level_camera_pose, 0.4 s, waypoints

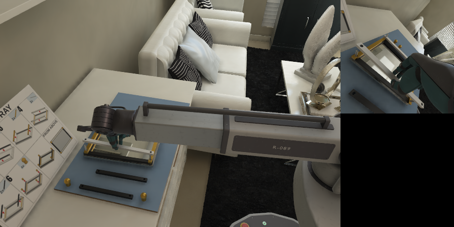R -181 742 733, 3 100 -5, 11 4 99, 11, tips 16 35 121, 23 62 123, 6 60 123, -8 29 69, -17 30 61. Base. Camera 839, 1 63 78, 100 -2 0
R455685433503600495511504599011t500500500i500500500m500500500r500500500l500500500 B500500500

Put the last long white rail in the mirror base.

R454687433507600496506503600000t500506498i500498500m501497498l500500502
